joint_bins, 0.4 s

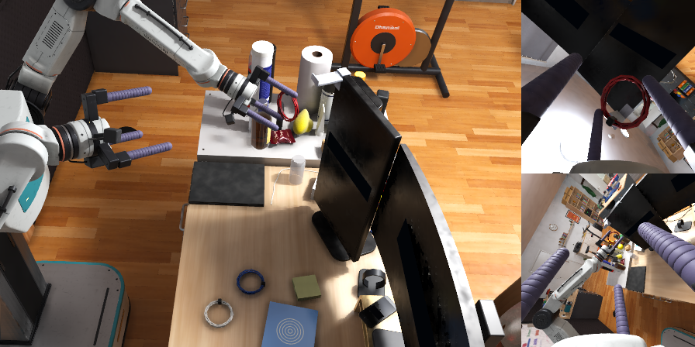R joints 148 72 85 112 96 61 6, 538 -211 747, 76 60 -23, 59 -80 -12, 116. L joints 150 19 27 94 29 9 -5, 826 101 528, 89 -35 -31, -4 61 -80, 103. Torso joints 711. Camera 728 -962 1426, 3 68 -73, 100 1 5

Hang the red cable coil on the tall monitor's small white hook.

128 128 128 128 128 128 128 255 132 111 104 85 135 45 136 193 128
